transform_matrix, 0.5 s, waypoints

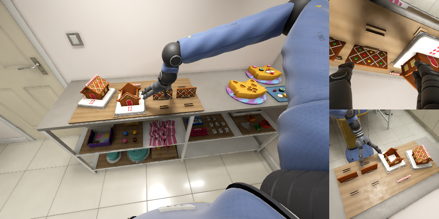R 762 -145 125, 61 9 -78, -13 99 1, 152, tips 0 -92 177, 15 90 178, -15 91 178. Base. Camera 134 -27 615, 68 -18 -71, -26 -97 0
matrix: -0.779 -0.130 0.614 0.762 -0.095 0.991 0.090 -0.145 -0.620 0.012 -0.784 0.125; gripper: 0.152; thumb: 0.000 -0.092 0.177; index: 0.015 0.090 0.178; middle: -0.015 0.091 0.178
base: 0.000 0.000 0.000

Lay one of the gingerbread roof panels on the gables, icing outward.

matrix: -0.689 0.131 0.713 0.770 0.088 0.991 -0.097 -0.183 -0.719 -0.004 -0.695 0.097
